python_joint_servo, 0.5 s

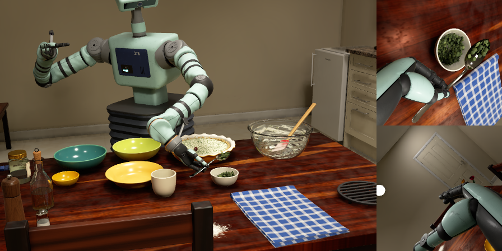R joints 44 54 -16 127 69 -30 119, 469 -73 1223, -4 98 17, 100 4 1, 81, tips 13 -10 103, 18 89 104, 3 90 105. L joints 53 61 -57 60 73 -110 -60, 499 613 852, 13 98 -17, 40 11 91, 0, tips 13 -35 104, 18 -44 106, 5 -44 105. Torso joints 236. Camera 1725 1348 1405, -81 -52 -28, -54 84 -3
right.servo_j([0.764, 0.937, -0.277, 2.224, 1.202, -0.529, 2.077])
right.gripper.move(0.081)
right.move_thumb(0.013, -0.010, 0.103)
right.move_index(0.018, 0.089, 0.104)
right.move_middle(0.003, 0.090, 0.105)
left.servo_j([0.923, 1.062, -0.992, 1.049, 1.268, -1.916, -1.041])
left.gripper.move(0.000)
left.move_thumb(0.013, -0.035, 0.104)
left.move_index(0.018, -0.044, 0.106)
left.move_middle(0.005, -0.044, 0.105)
torso.move(0.236)

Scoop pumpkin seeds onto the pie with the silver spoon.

left.servo_j([0.902, 1.079, -0.970, 1.122, 1.367, -2.048, -0.874])
left.move_thumb(0.016, -0.065, 0.088)
left.move_index(0.015, -0.020, 0.093)
left.move_middle(0.004, -0.033, 0.098)
